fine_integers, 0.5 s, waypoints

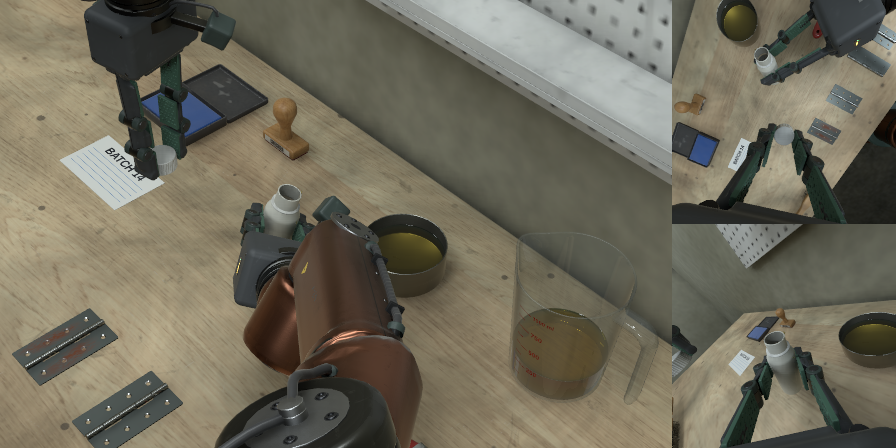R 731 73 99, 52 75 -41, 70 -65 -29, 35. L 649 160 199, 0 0 -100, -98 -20 0, 30. Camera 186 -623 950, 48 53 -69, 74 -67 1
73103,7263,9926,-20931,-6824,-11388,3541,64858,15993,19911,-24383,19809,9,2971

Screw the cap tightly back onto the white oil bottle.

64939,9903,6334,-20375,-10561,-12951,2448,64839,13175,18573,-24371,19803,10,1859
